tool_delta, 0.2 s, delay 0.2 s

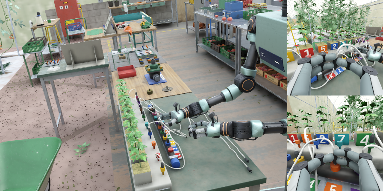R -7 767 1373, -92 5 -40, -40 0 92, 1, tips 0 -11 130, 12 5 131, -12 10 131. L 131 679 1133, -88 13 45, 46 0 89, 2, tips 0 11 129, 12 -5 131, -12 -9 131. Base. Camera 843, -5 40 92, 99 12 0

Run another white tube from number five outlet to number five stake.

R477501497500497499499t500523482i500479485m500480486 L500500500500500500498t500482488i500515490m500515491 B500500500
